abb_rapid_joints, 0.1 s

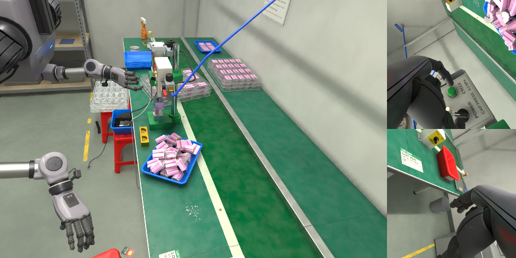R joints -47 26 122 -35 -71 63, 189 -480 172, -19 -40 -90, 77 -62 12, 96, tips 15 -12 123, 26 105 124, 5 106 125, -16 106 122, -40 102 103. L joints -31 15 130 -129 19 56, 398 170 349, 95 27 -15, -27 96 2, 36, tips 15 -11 116, 24 -81 115, 5 -44 74, -11 -40 66, -27 -38 59. Torso joints 572. Base. Camera 419 -916 912, 19 77 -61, 98 -17 8
T_ROB_R: MoveAbsJ [-47.3,25.9,122.2,-34.7,-71.3,63.1], vmax, fine, tool0;
T_ROB_R: g_MoveTo 96.0;
T_ROB_R: Set_thumb [15.0,-12.1,123.1];
T_ROB_R: Set_index [25.9,105.4,124.4];
T_ROB_R: Set_middle [5.0,106.3,125.3];
T_ROB_R: Set_ring [-16.1,106.2,121.7];
T_ROB_R: Set_little [-39.7,102.0,103.2];
T_ROB_L: MoveAbsJ [-31.1,15.1,130.0,-128.7,19.3,56.0], vmax, fine, tool0;
T_ROB_L: g_MoveTo 36.2;
T_ROB_L: Set_thumb [15.0,-10.8,115.9];
T_ROB_L: Set_index [23.8,-80.6,115.4];
T_ROB_L: Set_middle [5.0,-43.5,73.7];
T_ROB_L: Set_ring [-11.3,-39.8,65.9];
T_ROB_L: Set_little [-27.1,-37.7,59.3];
Set_torso [572.0];
Set_base [0.0,0.0,0.0];

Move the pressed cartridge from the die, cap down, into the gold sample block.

T_ROB_R: MoveAbsJ [-47.4,26.2,122.2,-34.6,-71.3,63.4], vmax, fine, tool0;
T_ROB_R: Set_thumb [15.0,-12.0,123.1];
T_ROB_L: MoveAbsJ [-34.4,16.5,124.1,-115.9,20.2,43.8], vmax, fine, tool0;
T_ROB_L: g_MoveTo 32.4;
T_ROB_L: Set_thumb [15.6,-13.7,112.2];
T_ROB_L: Set_index [23.9,-78.2,112.0];
T_ROB_L: Set_middle [5.0,-43.0,72.9];
T_ROB_L: Set_ring [-11.5,-40.6,65.2];
T_ROB_L: Set_little [-27.4,-38.0,59.6];
